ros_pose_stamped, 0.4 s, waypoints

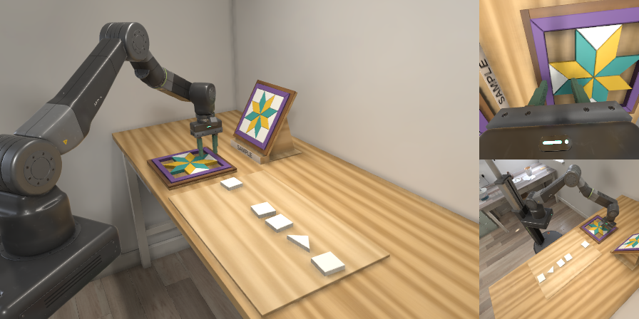R 746 -51 49, 0 0 -100, -80 60 0, 47. Base. Camera -387 -709 584, 83 39 -40, 41 -91 -4
pose: {position: {x: 0.7461, y: -0.0511, z: 0.0494}, orientation: {x: -0.447, y: 0.895, z: -0.001, w: 0.001}}
gripper: {position: 0.0468}
base: {forward: 0.0000, left: 0.0000, turn_left: 0.000}

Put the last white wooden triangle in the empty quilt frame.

pose: {position: {x: 0.6568, y: -0.1646, z: 0.0896}, orientation: {x: -0.467, y: 0.884, z: 0.002, w: -0.001}}
gripper: {position: 0.0538}
base: {forward: -0.0001, left: 0.0000, turn_left: 0.000}
